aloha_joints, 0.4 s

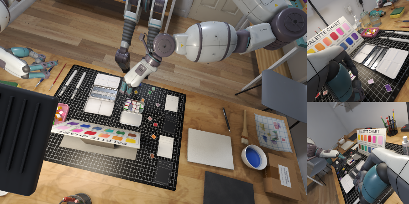R joints 60 47 -28 92 114 -84 2, 623 -207 155, -67 55 -50, 69 72 -12, 0, tips 29 55 100, 26 58 153, 8 54 93. L joints 99 57 -98 130 32 -53 68, 574 92 55, 0 -11 -99, -91 42 -4, 6, tips 25 -39 132, 27 -76 134, 9 -54 90. Torso joints 422. Base. Camera 948 177 654, -49 5 -87, -21 96 17
[1.724, 0.998, -1.710, 2.274, 0.552, -0.927, 1.185, 0.05, 0.025, -0.039, 0.132, 0.027, -0.076, 0.134, 0.009, -0.054, 0.090, 1.047, 0.825, -0.496, 1.612, 1.992, -1.460, 0.039, 0.00, 0.029, 0.055, 0.100, 0.026, 0.058, 0.153, 0.008, 0.054, 0.093, 0.422, 0.000, 0.000, 0.000]

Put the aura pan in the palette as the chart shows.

[1.717, 0.988, -1.705, 2.284, 0.546, -0.942, 1.196, 0.08, 0.024, -0.037, 0.134, 0.026, -0.079, 0.135, 0.009, -0.054, 0.093, 1.044, 0.828, -0.492, 1.622, 1.978, -1.455, 0.016, 0.00, 0.029, 0.055, 0.100, 0.026, 0.058, 0.153, 0.008, 0.054, 0.094, 0.422, 0.000, 0.000, 0.000]
